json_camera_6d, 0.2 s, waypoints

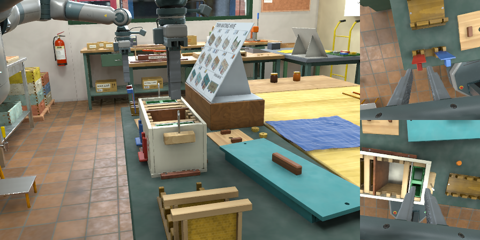R -13 -67 844, 3 95 30, 19 29 -94, 22. L -233 -181 1485, 4 96 29, 19 28 -94, 36. Base. Camera 393, -3 -96 -29
{"right": {"position": [-0.013, -0.067, 0.844], "rotation": [0.982, -0.085, 0.170, 0.187, 0.287, -0.939], "gripper": 0.022}, "left": {"position": [-0.233, -0.181, 1.485], "rotation": [0.982, -0.087, 0.169, 0.187, 0.276, -0.943], "gripper": 0.036}, "base": [0.000, 0.000, 0.000]}

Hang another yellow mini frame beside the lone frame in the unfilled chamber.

{"right": {"position": [-0.004, -0.048, 0.781], "rotation": [0.982, -0.079, 0.172, 0.188, 0.279, -0.942], "gripper": 0.032}, "left": {"position": [-0.233, -0.181, 1.485], "rotation": [0.982, -0.087, 0.169, 0.187, 0.278, -0.942], "gripper": 0.036}, "base": [0.000, 0.000, 0.001]}
